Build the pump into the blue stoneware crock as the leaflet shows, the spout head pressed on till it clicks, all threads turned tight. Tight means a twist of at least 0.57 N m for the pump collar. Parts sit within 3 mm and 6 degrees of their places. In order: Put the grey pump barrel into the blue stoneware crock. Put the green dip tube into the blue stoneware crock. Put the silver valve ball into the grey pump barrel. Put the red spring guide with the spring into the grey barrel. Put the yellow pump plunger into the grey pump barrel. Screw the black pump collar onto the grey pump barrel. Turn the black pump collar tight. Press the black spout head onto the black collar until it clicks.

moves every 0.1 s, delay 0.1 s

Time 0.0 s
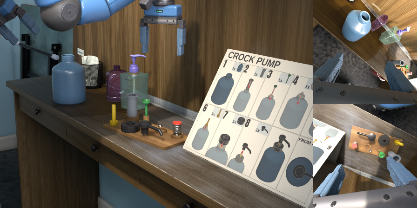C515 R507554589500600500407500536094e446521544 L398553650555576533580461455094e321528567

hold
B503501505
B510504519
L500500501 B518508535
B523511545
B525511547
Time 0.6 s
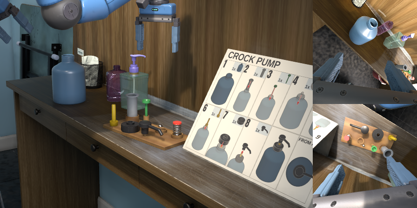C515 R502554604500600501404500529094e445521553 L389552657553576537584462461094e318528569

B521509540
B513506525
hold
hold
hold
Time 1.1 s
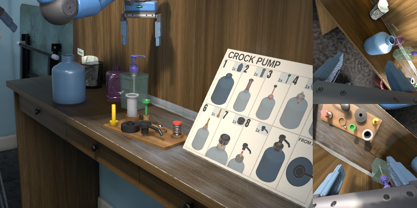C515 R492555629501600499402501519094e440521573 L374553670549577542587461470094e313528574

hold
hold
hold
hold
hold
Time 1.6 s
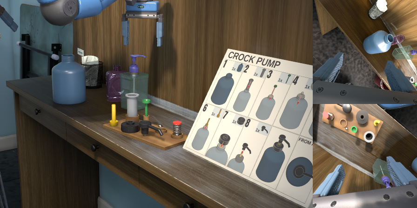C515 R493555627500600500402500519094e440521572 L374553669549577542587461470094e313528573

hold
hold
R499505498501501500500
R497512498501503499500
R494521495504507499500
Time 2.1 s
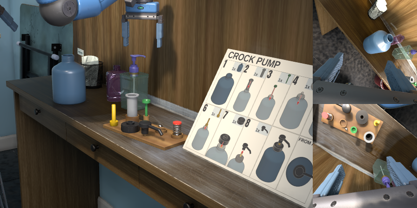C515 R492556626500600501402500521094e439521572 L375552668549576542587461470094e313528574

R492527492507510498467
R492525490507512498500
R493521489506512498500
R493520489507513497500
R492522489508515496500
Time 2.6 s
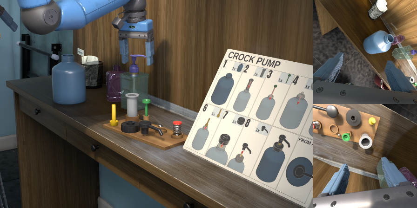C515 R488569622505599512408500540066e430526562 L374552668549576542587461470094e313528574

R492525490509519495500
R493526491510521494500
R496521494509517494500
R499513497506512495500
R500506499503506497500
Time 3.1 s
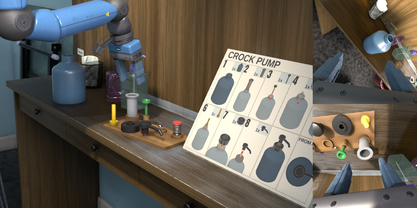C515 R485581617521595523426500568061e417528548 L374552668549576542587461470094e313528574

R500502500501502499500
hold
hold
hold
hold
R500499500
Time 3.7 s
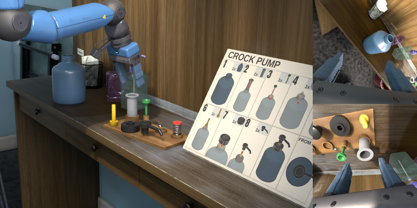C515 R485582617523594524429500571061e415528546 L374553668549576542587461470094e313528574

hold
hold
hold
R499505501
R499511501
R500518502
